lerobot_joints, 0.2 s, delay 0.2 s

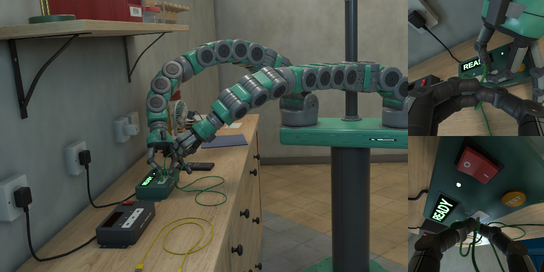R joints 26 20 5 13 36 19 164, 807 -485 858, 51 34 -79, -74 64 -20, 42, tips 0 -7 142, 12 96 134, -12 7 147. L joints -53 27 13 2 30 16 8, 806 -429 918, 40 -68 -62, -88 -9 -47, 0, tips 0 8 130, 12 -3 130, -12 -2 132. Camera 1986 240 1279, -88 -42 -22, -42 91 -8
{"right_j1.pos": 26.3, "right_j2.pos": 20.3, "right_j3.pos": 5.0, "right_j4.pos": 13.0, "right_j5.pos": 36.3, "right_j6.pos": 19.3, "right_j7.pos": 163.6, "right_grip.pos": 33, "right_thumb_x.pos": 0.0, "right_thumb_y.pos": -7.2, "right_thumb_z.pos": 142.4, "right_index_x.pos": 11.5, "right_index_y.pos": 96.0, "right_index_z.pos": 133.9, "right_middle_x.pos": -11.5, "right_middle_y.pos": 7.4, "right_middle_z.pos": 146.5, "left_j1.pos": -52.9, "left_j2.pos": 27.2, "left_j3.pos": 12.9, "left_j4.pos": 1.7, "left_j5.pos": 30.4, "left_j6.pos": 16.4, "left_j7.pos": 8.2, "left_grip.pos": 0, "left_thumb_x.pos": 0.0, "left_thumb_y.pos": 7.5, "left_thumb_z.pos": 130.1, "left_index_x.pos": 11.5, "left_index_y.pos": -3.2, "left_index_z.pos": 129.8, "left_middle_x.pos": -11.5, "left_middle_y.pos": -2.5, "left_middle_z.pos": 131.8}

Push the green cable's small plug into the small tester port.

{"right_j1.pos": 26.4, "right_j2.pos": 20.3, "right_j3.pos": 5.0, "right_j4.pos": 12.8, "right_j5.pos": 36.2, "right_j6.pos": 19.5, "right_j7.pos": 164.0, "right_grip.pos": 21, "right_thumb_x.pos": 0.0, "right_thumb_y.pos": -4.4, "right_thumb_z.pos": 141.2, "right_index_x.pos": 11.5, "right_index_y.pos": 96.0, "right_index_z.pos": 133.8, "right_middle_x.pos": -11.5, "right_middle_y.pos": 5.4, "right_middle_z.pos": 144.5, "left_j1.pos": -52.9, "left_j2.pos": 27.2, "left_j3.pos": 12.9, "left_j4.pos": 1.7, "left_j5.pos": 30.4, "left_j6.pos": 16.4, "left_j7.pos": 8.2, "left_grip.pos": 0, "left_thumb_x.pos": 0.0, "left_thumb_y.pos": 4.6, "left_thumb_z.pos": 128.1, "left_index_x.pos": 11.5, "left_index_y.pos": -2.4, "left_index_z.pos": 129.3, "left_middle_x.pos": -11.5, "left_middle_y.pos": 1.6, "left_middle_z.pos": 129.5}
